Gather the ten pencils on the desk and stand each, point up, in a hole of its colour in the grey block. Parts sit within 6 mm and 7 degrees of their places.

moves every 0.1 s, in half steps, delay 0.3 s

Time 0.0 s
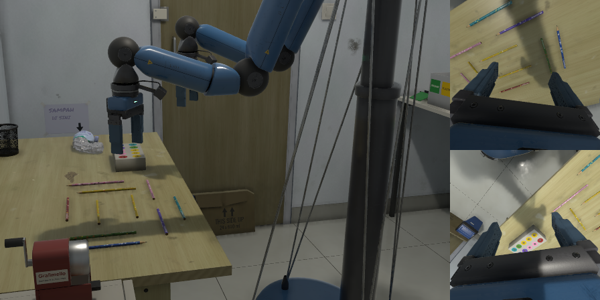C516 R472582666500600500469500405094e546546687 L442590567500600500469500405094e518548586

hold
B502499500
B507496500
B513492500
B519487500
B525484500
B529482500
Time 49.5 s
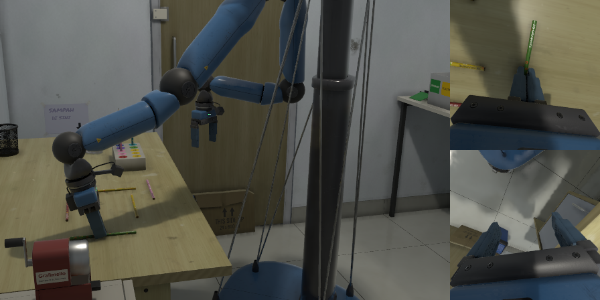C516 R483634732500600500441500419094e562580728 L428640545525597507526500403006e473555587

L497472519506508508500
L493464542510512516500
L493458563515516523500
L494458587518520528500
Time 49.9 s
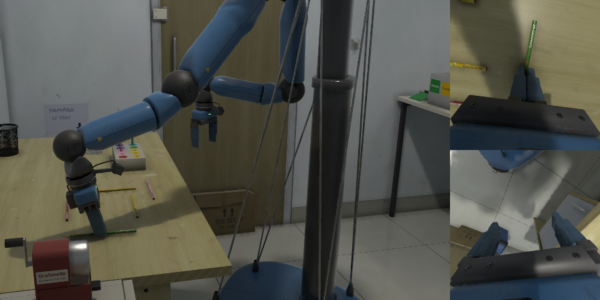C516 R482634732500600500441500419094e562580728 L428637547522597508523503403006e476559590

L493460613518524534500
L493464628518524537500
L492466633518524537500
L490470634518524537500
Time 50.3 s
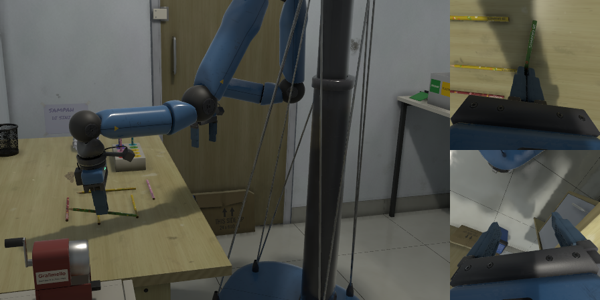C516 R483634732500600500441500419094e562580728 L426628566503598517507517402006e489571602

L493472634518522537500
L496472634518522537500
L496472634517522538500
L496472634516522537500
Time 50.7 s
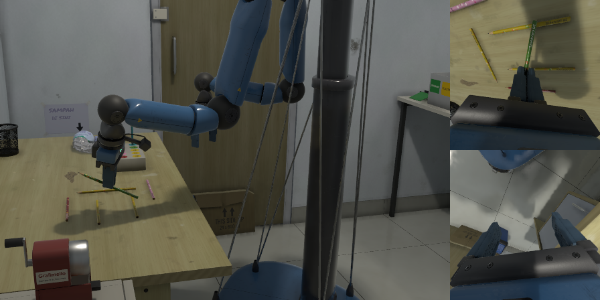C516 R483634732500600500441500419094e562580728 L424622595480593530483527405006e505578616

L496472636517522536500
L497470635518522537500
L499470633518522537500
L500470635517522536500
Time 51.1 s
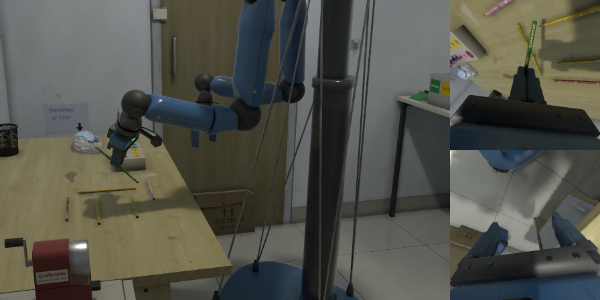C516 R483634732500600500441500419094e562580728 L423616624462581545460530413006e520580625

L500472635516522537500
L500474635516522537500
L503476634517520536500
L500480635516520537500
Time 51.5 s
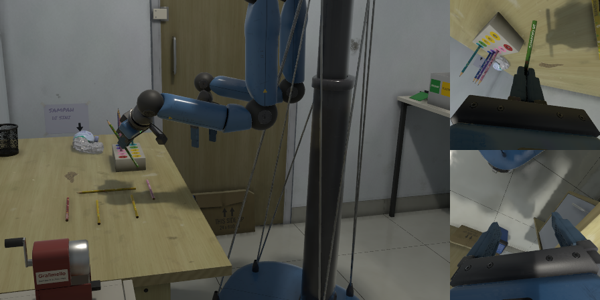C516 R483634732500600500441500419094e562580728 L423609653451563561439525425006e531580627

L499486633517522538500
L495494625514520536500
L491502608511516530500
L492506583506512524500
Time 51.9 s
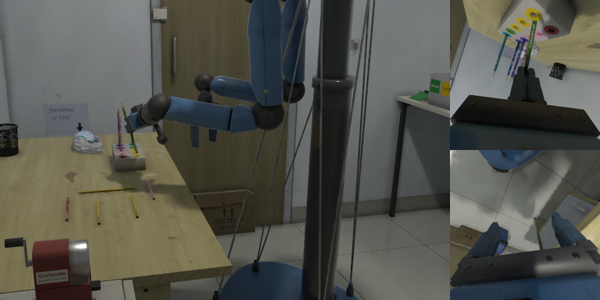C516 R483634732500600500441500419094e562580728 L423605683448541575422513439006e532580624

L494508556504508517500
L494506532502504510500
L497500513
hold
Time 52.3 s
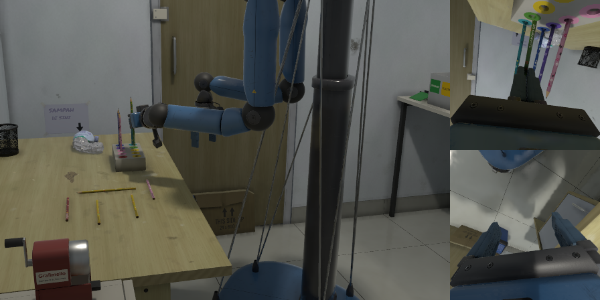C516 R482634732500600500441500419094e562580728 L421606702449527582415501447006e525580625

hold
L500502500
L500506500
L501510498502500501500
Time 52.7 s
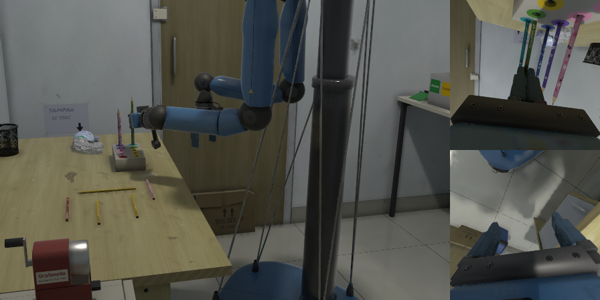C516 R483634732500600500441500419094e562580728 L421606703449526582415500447006e524580625

L501514498
L501518498
L500522500
L500528500
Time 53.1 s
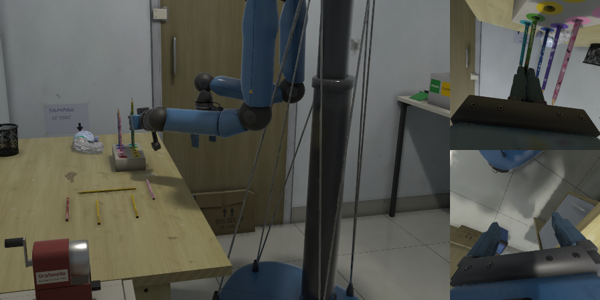C516 R483634732500600500441500419094e562580728 L421608703449525582415500447006e524580625

L500530500
L500528500
L500522500
L500514500
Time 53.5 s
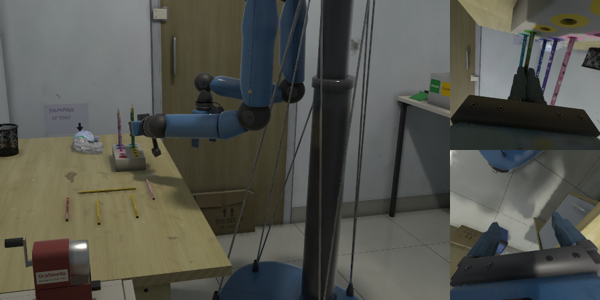C516 R483634732500600500441500419094e562580728 L421614703449525582415500447006e523580626

L500506500
hold
hold
L500500500500500500516
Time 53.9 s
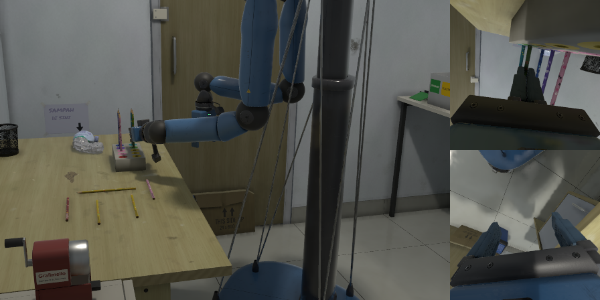C516 R483634732500600500441500419094e562580728 L421618703449525582415500447006e522580626

hold
hold
hold
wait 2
L503500497
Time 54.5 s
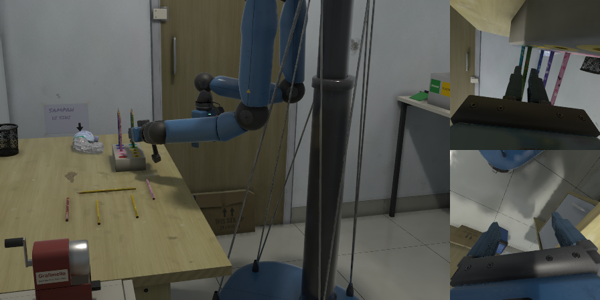C516 R483634732500600500441500419094e562580728 L421618703449525582415500447022e522580626

L509496484500498497500
L515494468500498494500
L510500440498494477500
L498510416497488458508
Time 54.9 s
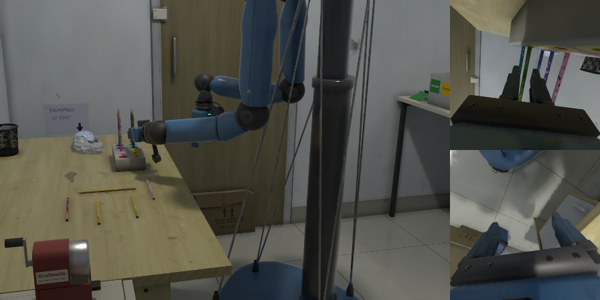C516 R482634732500600500441500419094e562580728 L422618702448526582416501446022e524580625

L480516401493482444500
L469520395487478436500
L465524393481476433500
L467530398478476434500
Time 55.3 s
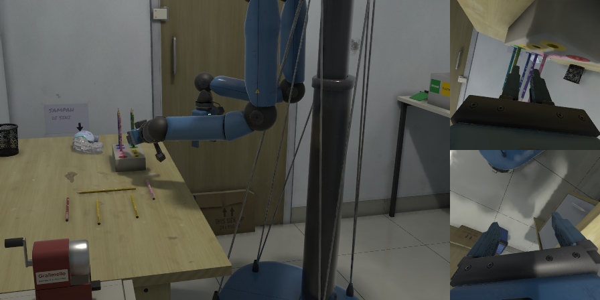C516 R483634732500600500441500419094e562580728 L422619685451542577423522440022e527580625

L470538403477476435500
L475540410474476435500
L481536415473478437500
L487530417470478437500
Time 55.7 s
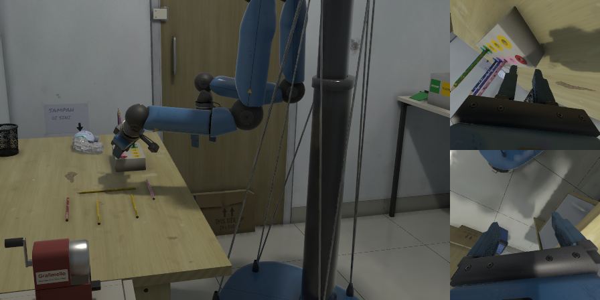C516 R483634732500600500441500419094e562580728 L415626662468573561453543423030e514580626

L495520420467478437500
L502510420467476440500
L508502423466476442500
L513496427464476443500
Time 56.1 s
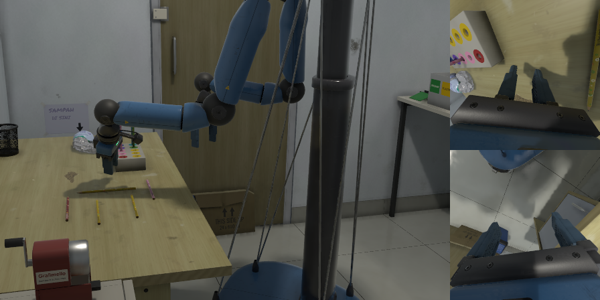C516 R482634732500600500441500419094e562580728 L412633644500592540488539409030e492575624

L517496438468476449500
L516498451471480457500
L510496467479486469500
L507494480487492481500
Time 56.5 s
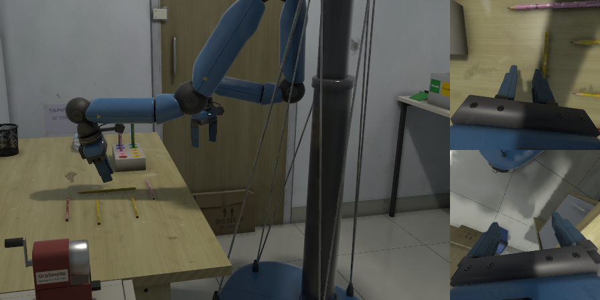C516 R483634732500600500441500419094e562580728 L415633628534592520518514403030e474566622

L505496491494496489500
L501498498
hold
hold
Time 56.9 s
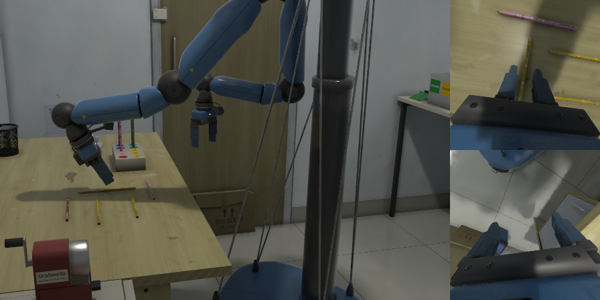C516 R482634732500600500441500419094e562580728 L417632623548587513527500404030e466560621

L498512499
L500522500502502501500
L497526500
L500526500500502503500
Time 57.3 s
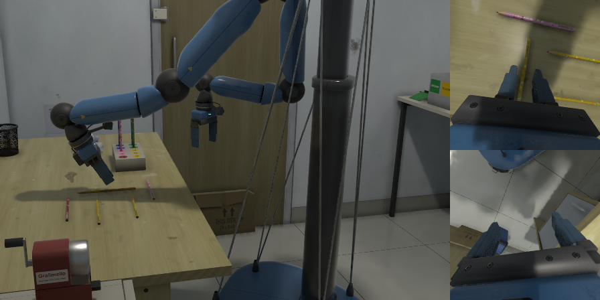C516 R483634732500600500441500419094e562580728 L417634623549586513527499404030e465560621

L500518500
L500510500500500500470
hold
L500502500
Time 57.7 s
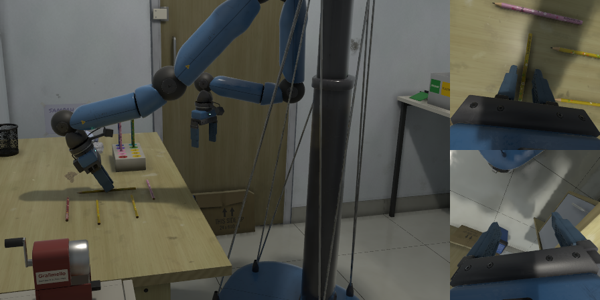C516 R482634732500600500441500419094e562580728 L417639623548587513526500403030e463558621

hold
hold
hold
hold
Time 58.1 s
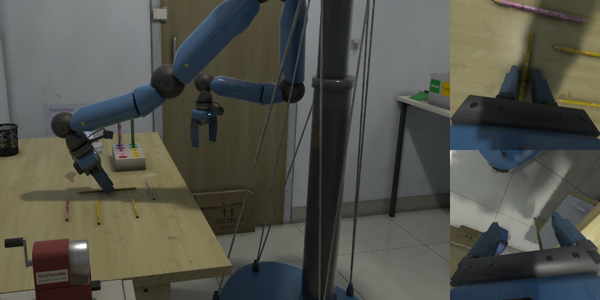C516 R483634732500600500441500419094e562580728 L417639622548587513526500403014e462557621

hold
hold
L500486503502502504500
L498470509504504511500
L499462520504508520500
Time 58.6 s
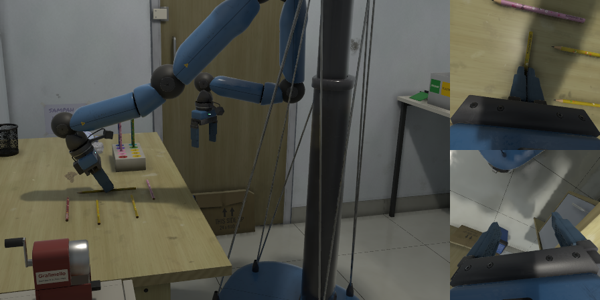C516 R483634732500600500441500419094e562580728 L417639623548587513526500403006e462557621

L500458531506512526500
L500456540507516532500
L503454552507516541500
L506454566509518548500
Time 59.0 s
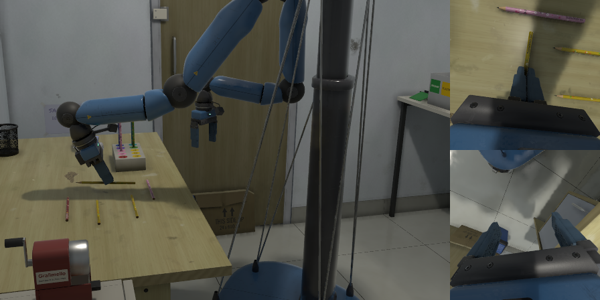C516 R482634732500600500441500419094e562580728 L416632627536592513520507402006e474567623

L509454576510520553500
L511454586511522557500
L511454594512524560500
L510456598512524563500
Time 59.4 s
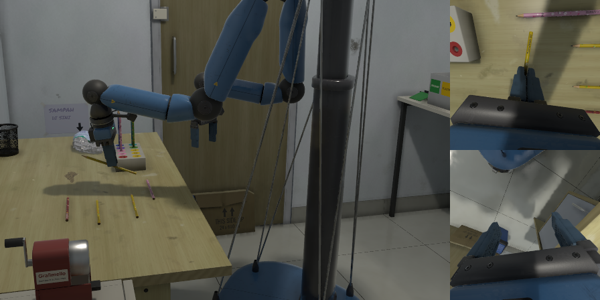C516 R482634732500600500441500419094e562580728 L417622640504599516502516401006e494576627

L511456601512526563500
L511458604512528563500
L514464607512530560500
L517474607513530559500
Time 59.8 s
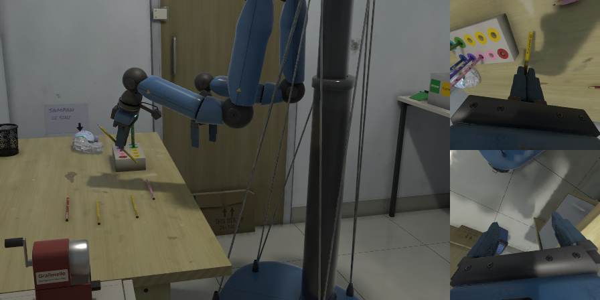C516 R483634732500600500441500419094e562580728 L420612662463589526475518405006e516580627

L516486598513530553500
L513498583511528546500
L509506560507520535500
L505510541505514525500
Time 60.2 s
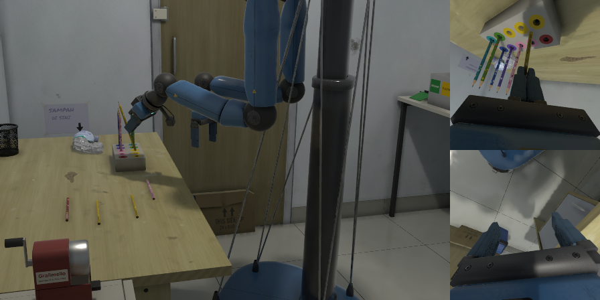C516 R483634732500600500441500419094e562580728 L423607684437565544449509414006e530580622

L503508521503508515500
L502504507
hold
hold
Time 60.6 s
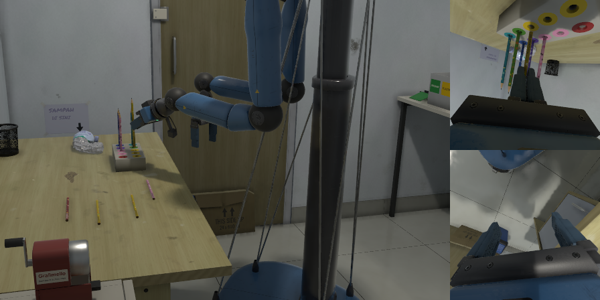C516 R482634732500600500441500419094e562580728 L424608694431549553439500421006e532580620

L500504500
L502510501500500497500
L502514501
L500518500
L500524500
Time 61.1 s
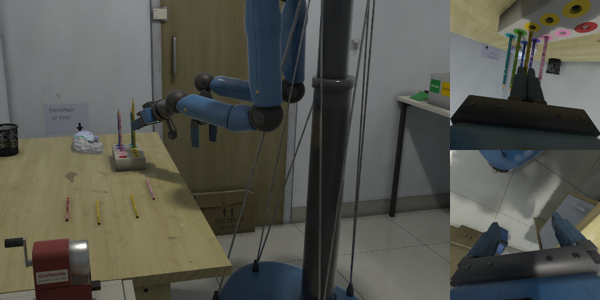C516 R483634732500600500441500419094e562580728 L424609694431549553439500421006e532580620

L500530500
L500528500
L501528498
L500522500
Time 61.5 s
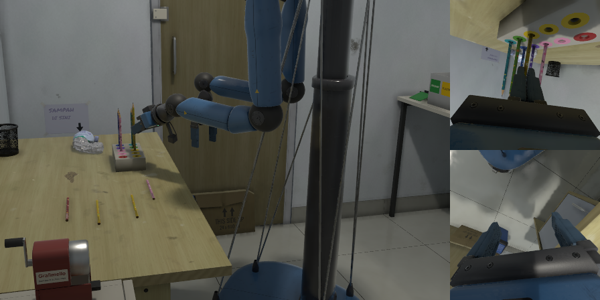C516 R483634732500600500441500419094e562580728 L424614694432550553439500421006e532580620

L500514500
hold
L500502500
hold
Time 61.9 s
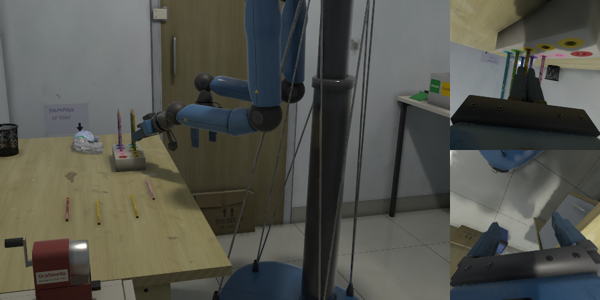C516 R483634732500600500441500419094e562580728 L424619694432550553439501421006e531580620

hold
hold
L500498500500500500516
hold
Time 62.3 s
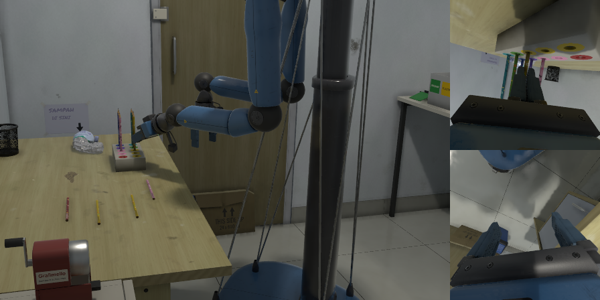C516 R483634732500600500441500419094e562580728 L424620694432550553439501421006e531580620

hold
hold
hold
hold
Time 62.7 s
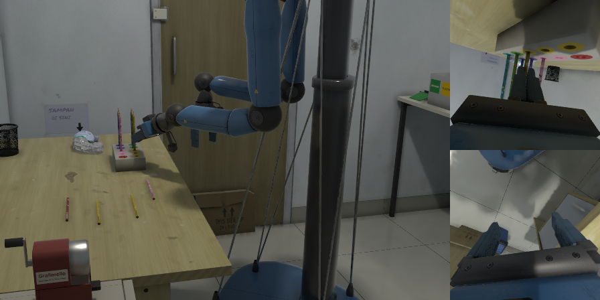C516 R483634732500600500441500419094e562580728 L424620694432550553439501421016e531580620

L503500497
L515496489
L525494477494502498500
L530502449478506489500
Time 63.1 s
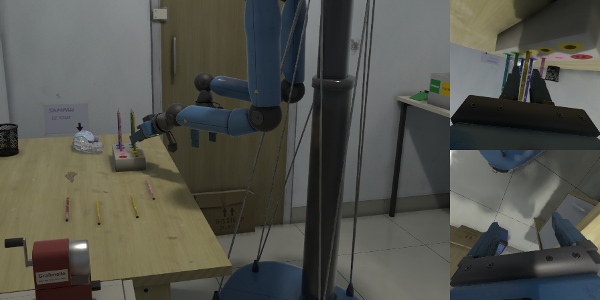C516 R483634732500600500441500419094e562580728 L424620694432550553439501421022e531580620

L530510423463510479508
L526518396453514472500
L523526375446516467500
L518528365443516465500
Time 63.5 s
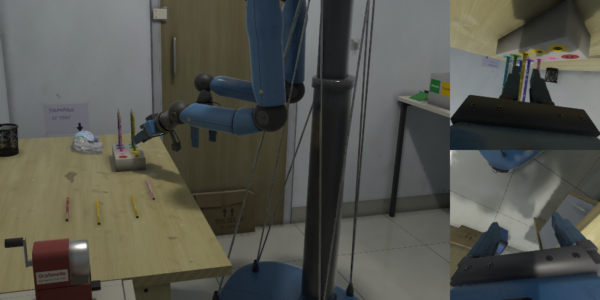C516 R483634732500600500441500419094e562580728 L430620686437560549436495423022e537579618

L514526361445516466500
L512524360445516466500
L512522357446516464500
L512518357446516464500
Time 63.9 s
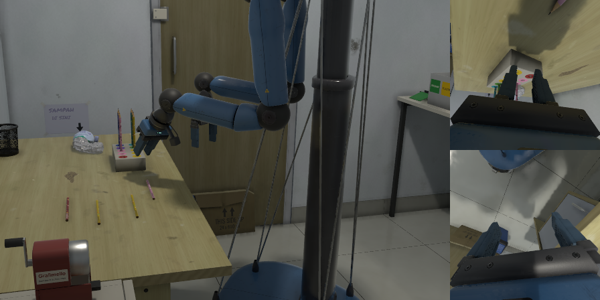C516 R483634732500600500441500419094e562580728 L434625658460588526425484436030e534580623

L512516357446516464500
L512514357446518462500
L512510360446518462500
L509506376451516465500
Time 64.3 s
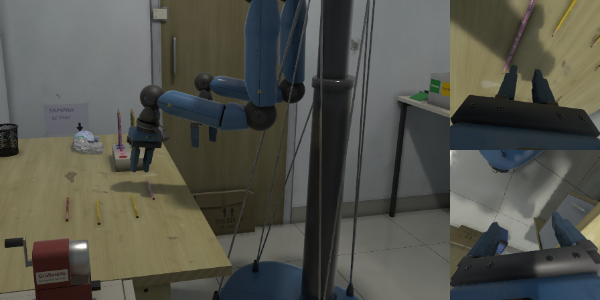C516 R483634732500600500441500419094e562580728 L438630627486599492413484453030e524580626

L506504397457514471500
L505502430467510477500
L502500457478506486500
L500498479488504492500
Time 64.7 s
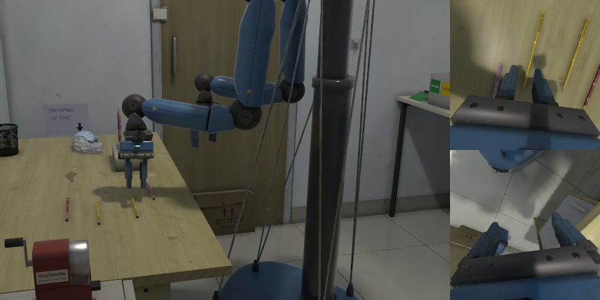C516 R482634732500600500441500419094e562580728 L440632599509590457405495469030e514580626

hold
hold
L500500500
L500502500
